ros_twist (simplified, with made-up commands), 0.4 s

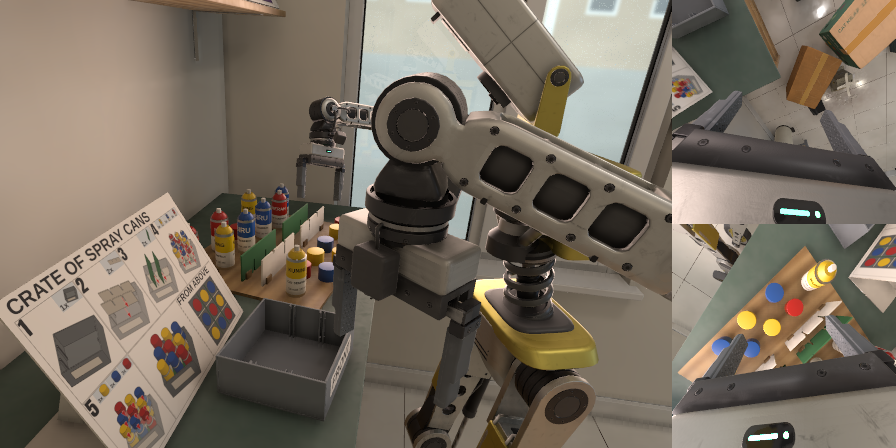R 363 -339 206, 5 35 -93, 82 52 24, 110. L 386 394 309, 0 0 -100, -57 82 0, 110. Base. Camera 496 709 566, -15 -91 -38, -99 14 6

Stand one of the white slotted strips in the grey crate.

right_twist: {linear: {x: 0.107, y: 0.084, z: -0.071}, angular: {x: 0.12, y: 0.37, z: -0.88}}
right_gripper: {position: 0.110}
left_twist: {linear: {x: 0.000, y: 0.000, z: 0.000}, angular: {x: 0.00, y: 0.00, z: 0.00}}
left_gripper: {position: 0.110}
cmd_vel: {linear: {x: 0.000, y: 0.000}, angular: {z: 0.000}}
